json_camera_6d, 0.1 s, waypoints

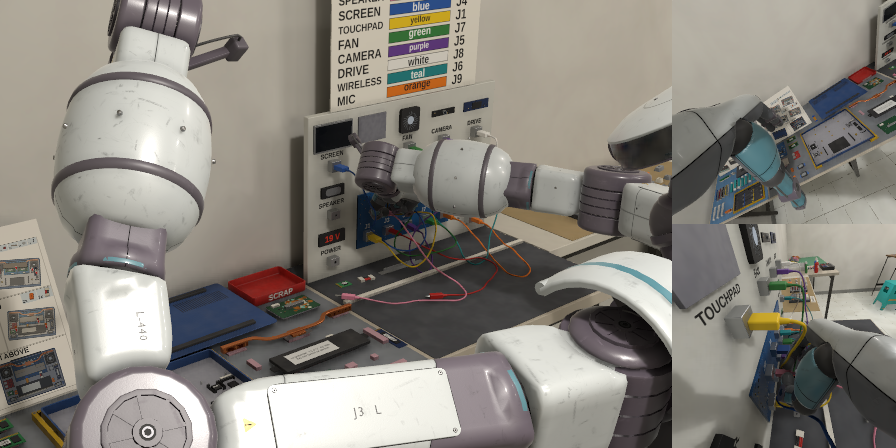R 112 -20 2076, -30 55 78, 88 -15 44, 0, tips 21 45 132, 27 71 136, 9 55 79. L -245 -41 1165, -2 93 38, 63 30 -72, 119, tips 21 14 152, 30 -130 154, 6 -130 154. Base. Camera 887, 1 -93 -38
{"right": {"position": [0.112, -0.020, 2.076], "rotation": [-0.359, -0.819, 0.448, 0.885, -0.147, 0.442], "gripper": 0.000, "thumb": [0.021, 0.045, 0.132], "index": [0.027, 0.071, 0.136], "middle": [0.009, 0.055, 0.079]}, "left": {"position": [-0.245, -0.041, 1.165], "rotation": [0.780, -0.225, 0.584, 0.626, 0.303, -0.719], "gripper": 0.119, "thumb": [0.021, 0.014, 0.152], "index": [0.030, -0.130, 0.154], "middle": [0.006, -0.130, 0.154]}, "base": [0.000, 0.000, 0.000]}

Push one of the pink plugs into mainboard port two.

{"right": {"position": [0.107, -0.020, 2.083], "rotation": [-0.386, -0.808, 0.445, 0.873, -0.163, 0.460], "gripper": 0.000, "thumb": [0.027, 0.063, 0.123], "index": [0.031, 0.052, 0.124], "middle": [0.009, 0.055, 0.079]}, "left": {"position": [-0.247, -0.041, 1.167], "rotation": [0.780, -0.225, 0.584, 0.626, 0.302, -0.719], "gripper": 0.119, "thumb": [0.021, 0.014, 0.152], "index": [0.030, -0.130, 0.154], "middle": [0.006, -0.130, 0.154]}, "base": [0.000, 0.000, 0.000]}
